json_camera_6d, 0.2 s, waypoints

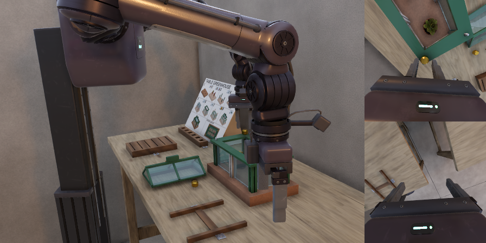R 166 143 639, 7 96 27, 0 27 -96, 110. L 240 15 1315, 6 96 26, -96 -1 29, 34. Base. Camera 1391, -7 -96 -27
{"right": {"position": [0.166, 0.143, 0.639], "rotation": [0.998, -0.067, -0.019, 0.000, 0.270, -0.963], "gripper": 0.110}, "left": {"position": [0.240, 0.015, 1.315], "rotation": [-0.282, 0.271, -0.920, -0.957, -0.015, 0.289], "gripper": 0.034}, "base": [0.000, 0.000, 0.000]}

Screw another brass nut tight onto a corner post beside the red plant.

{"right": {"position": [0.165, 0.144, 0.639], "rotation": [0.998, -0.068, -0.019, 0.000, 0.269, -0.963], "gripper": 0.110}, "left": {"position": [0.210, -0.011, 1.312], "rotation": [-0.163, 0.272, -0.948, -0.985, 0.017, 0.174], "gripper": 0.042}, "base": [0.000, 0.000, 0.000]}
